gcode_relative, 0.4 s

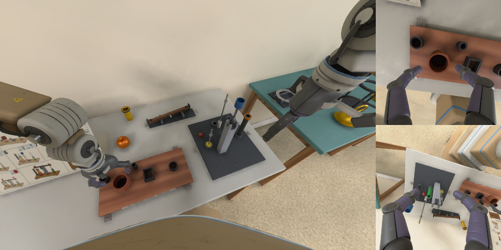R 302 -227 1105, 6 5 -100, -55 83 0, 70, tips 0 -48 147, 0 39 147. L 256 260 879, 3 3 -100, 53 -85 -1, 70, tips 0 44 146, 0 -43 147. Base. Head 0 52. Camera 95 0 1387, 62 0 -79, 0 -100 0

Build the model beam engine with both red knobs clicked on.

T1 G91 G1 X28.4 Y30.1 Z48.9 A1.1 B-1.9 C16.6 S46.9
T1 M100 (thumb) 0.0 11.5 0.0
T1 M100 (index) 0.0 -6.4 0.1
T2 G91 G1 X19.2 Y5.5 Z28.2 A0.6 B-1.0 C15.3 S71.1
